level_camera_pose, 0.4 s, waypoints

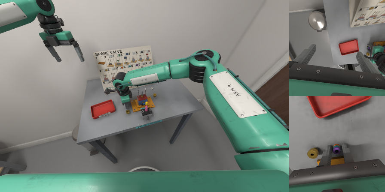R -120 517 410, 0 100 1, -30 -1 95, 28. L -384 227 484, 0 100 0, 100 0 1, 110. Camera 529, 0 72 69, 100 0 0
R470629352500600501470499595028 L404557371500600500600500501110

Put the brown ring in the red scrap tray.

R470626352500600501470499595030
